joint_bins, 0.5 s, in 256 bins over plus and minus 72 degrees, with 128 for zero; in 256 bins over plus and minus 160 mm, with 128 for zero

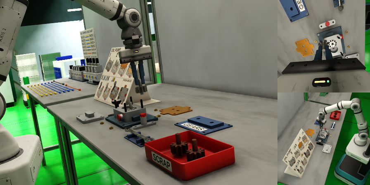R joints -19 21 101 -5 58 -70, 551 157 146, 3 -7 -100, -100 -3 -2, 11. Torso joints 442. Camera 355 -971 301, 16 97 -17, 97 -18 -13

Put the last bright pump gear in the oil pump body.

115 127 139 125 120 150 0 128
